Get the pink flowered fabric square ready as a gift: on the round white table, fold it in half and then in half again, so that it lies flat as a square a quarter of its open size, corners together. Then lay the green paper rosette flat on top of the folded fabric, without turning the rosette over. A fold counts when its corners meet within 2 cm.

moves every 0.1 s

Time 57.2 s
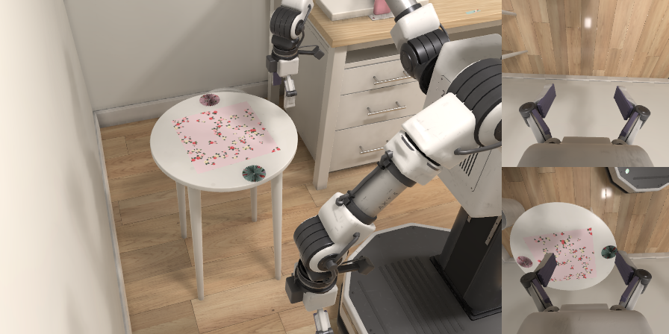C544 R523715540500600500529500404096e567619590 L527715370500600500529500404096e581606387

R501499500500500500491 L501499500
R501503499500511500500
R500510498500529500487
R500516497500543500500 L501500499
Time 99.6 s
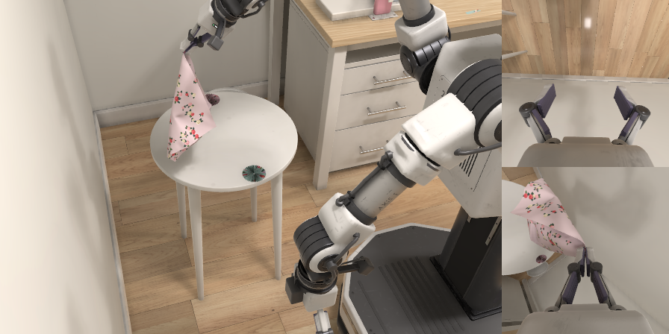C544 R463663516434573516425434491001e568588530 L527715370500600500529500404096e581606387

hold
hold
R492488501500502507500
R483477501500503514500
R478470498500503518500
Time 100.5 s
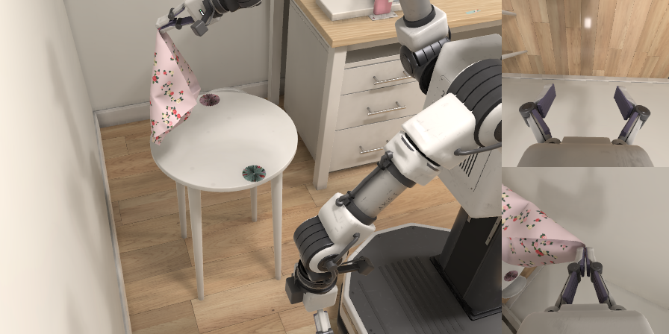C544 R452647513414549516450414496001e568588526 L527715370500600500529500404096e581606387

R486470480493495516500
R488472477493493514500
R491474476493492513500
R494476474493491511500
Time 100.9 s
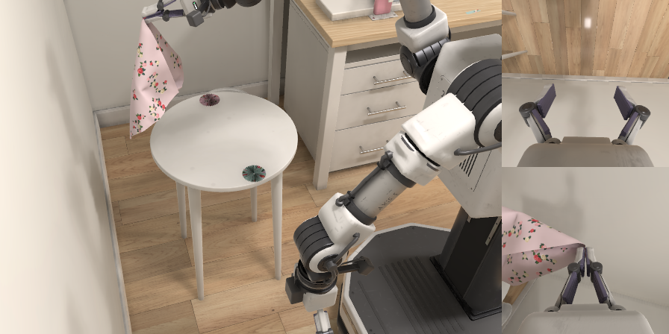C544 R446635503405531504469405501001e568588523 L527715370500600500529500404096e581606387

R496479473493490509500
R497483471493490506500
R499487470492489503500
R502492469492489500500
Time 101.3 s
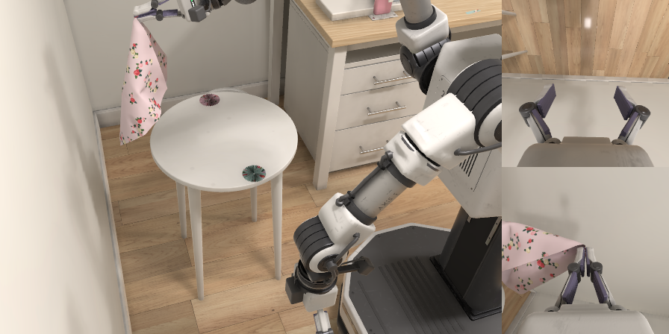C544 R445629491404524488475403507001e568588520 L527715370500600500529500404096e581606387

R505498469491490496500
R509507470492492490500
R511514472493493485500
R512518477494495483500
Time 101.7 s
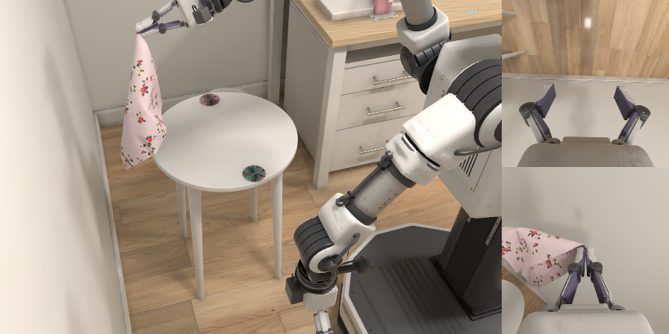C544 R448633480410535475461409514001e569588516 L527715370500600500529500404096e581606387

R513519481494498482500
R515518484495500482500
R516518486496501482500
R518518487497501481500
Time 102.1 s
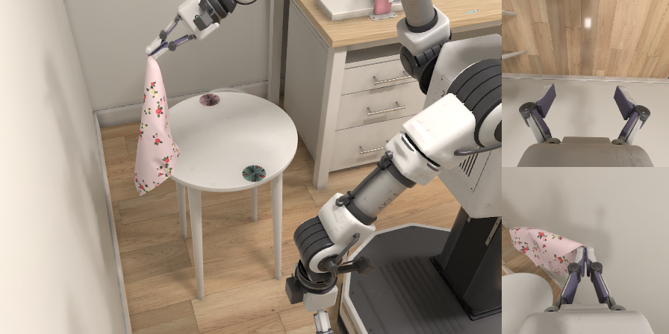C544 R452640474419552473443420518001e569588511 L527715370500600500529500404096e581606387

R520518487498500481500
R523519487500500480500
R525518487501501480500
R527516487501502480500
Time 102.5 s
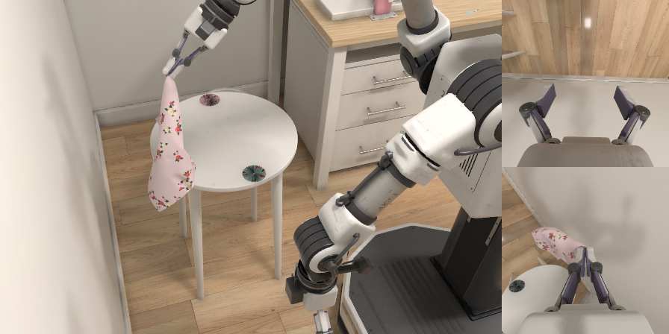C544 R462648468437573474422441520001e570589507 L527715370500600500529500404096e581606387

R527514488502502481500
R528512489502502482500
R529510489503503481500
R530509489504504481500
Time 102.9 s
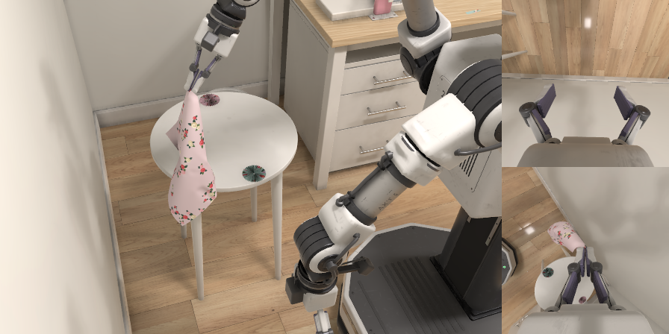C544 R473653464457587479411461522001e570590501 L527715370500600500529500404096e581606387

R531508489505504482500
R532506490505503482500
R533504490505503483500
R534502491507504483500
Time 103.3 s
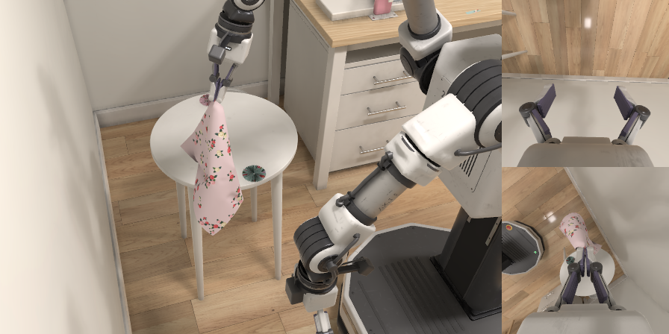C544 R485656459477596487405481525001e571592495 L527715370500600500529500404096e581606387

R536501490508504482500
R537499490509504482500
R534498491508503484500
R523498494505502490500
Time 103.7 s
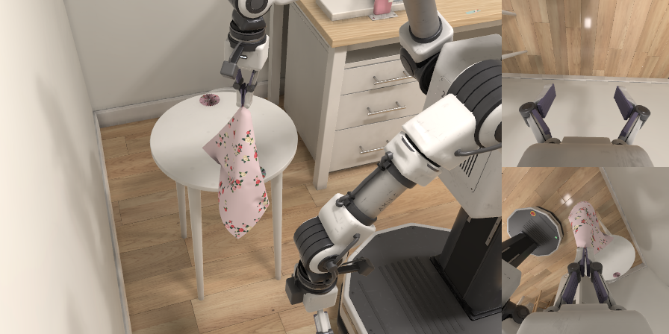C544 R498656455498600499404498529001e572594487 L527716370500600500529500404096e581606387

R510498498502501495500
hold
hold
hold
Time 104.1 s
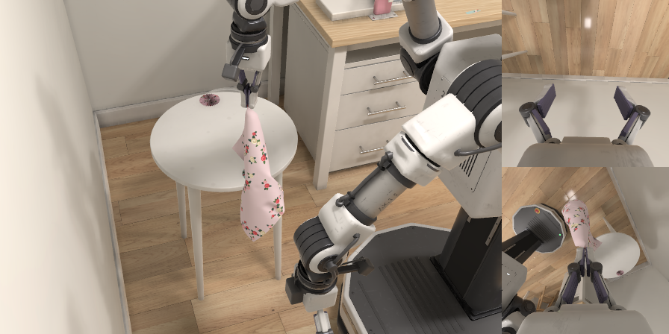C544 R499655455501600500404500529001e572595486 L527715370500600500529500404096e581606387

hold
hold
R500500502
hold
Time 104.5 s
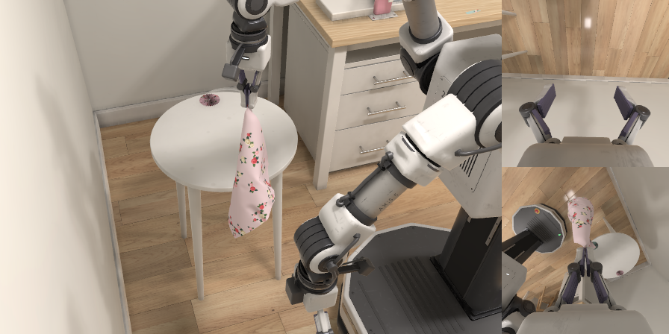C544 R499656455500600500404500529001e572595486 L527715370500600500529500404096e581606387

hold
hold
hold
hold
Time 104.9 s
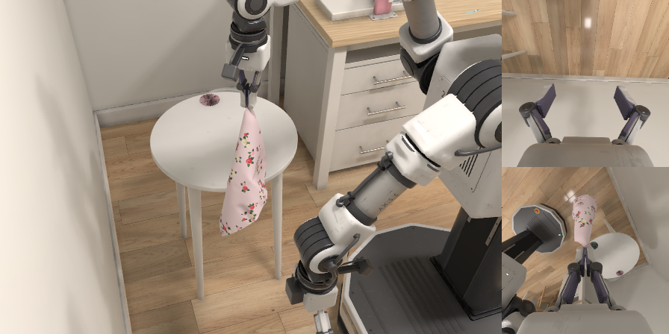C544 R499656455500600500404500529001e572595486 L527715370500600500529500404096e581606387

hold
hold
hold
hold
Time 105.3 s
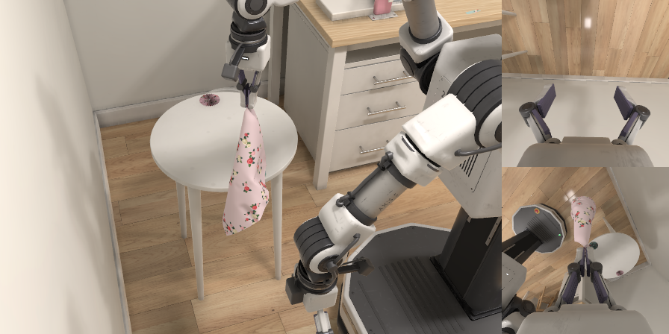C544 R499656455500600500404500529001e572595486 L527715370500600500529500404096e581606387

hold
hold
hold
hold
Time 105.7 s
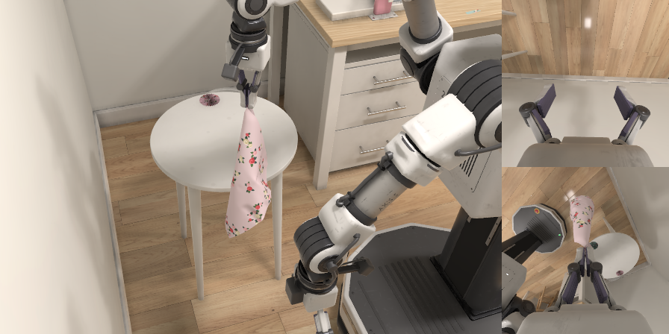C544 R499656455500600500404500529001e572595486 L527715370500600500529500404096e581606387

hold
hold
hold
hold
